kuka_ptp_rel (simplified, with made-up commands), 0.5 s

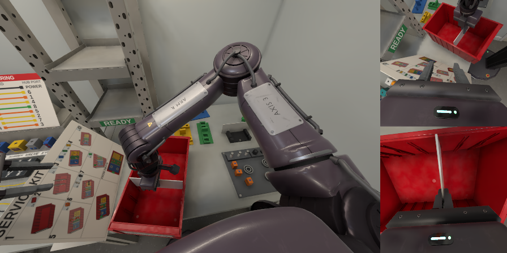R joints 110 9 -116 111 -63 11 129, 368 4 118, 0 -1 -100, -88 47 0, 2. L joints 97 90 -77 121 -72 33 -138, 422 260 309, 22 -60 -77, -97 -7 -23, 50. Torso joints 790. Base. Head -24 45. Camera 129 -31 647, 64 -29 -71, -41 -91 0

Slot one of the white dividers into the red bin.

R: PTP_REL {A1 -2.30, A2 -1.01, A3 -1.36, A4 -1.00, A5 0.97, A6 -2.27, A7 -0.17}
R: GRIP(0.4)
L: PTP_REL {A1 -0.01, A2 0.04, A3 0.00, A4 -0.01, A5 -0.01, A6 0.03, A7 -0.05}
